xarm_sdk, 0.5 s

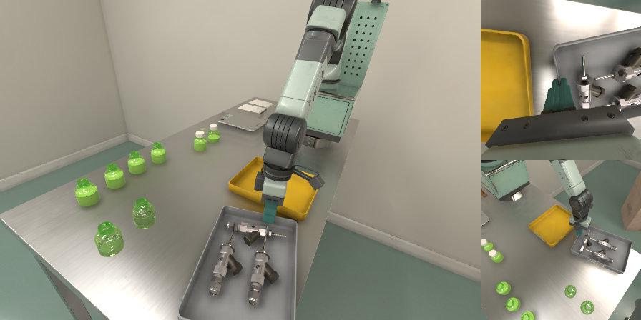R 608 41 29, 8 2 -100, 95 29 8, 3. Camera 1015 160 439, -76 -40 -52, -50 87 7
arm.set_servo_cartesian([608.1, 41.3, 29.2, 175.1, 0.4, 106.6])
arm.set_gripper_position(32)

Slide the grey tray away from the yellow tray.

arm.set_servo_cartesian([635.1, 45.5, 29.2, 174.1, 0.1, 106.5])
arm.set_gripper_position(0)
